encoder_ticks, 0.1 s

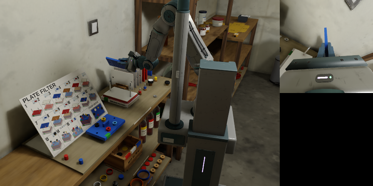R joints -95 25 -31 135 -4 -56 -31, 285 522 262, 39 90 -20, 69 -14 71, 9. Torso joints 527. Base. Camera -1087 78 833, 85 20 -48, 23 -97 0
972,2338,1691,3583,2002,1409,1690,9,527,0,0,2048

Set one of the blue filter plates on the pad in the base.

866,2384,1679,3592,2195,1380,1537,0,528,0,0,2048
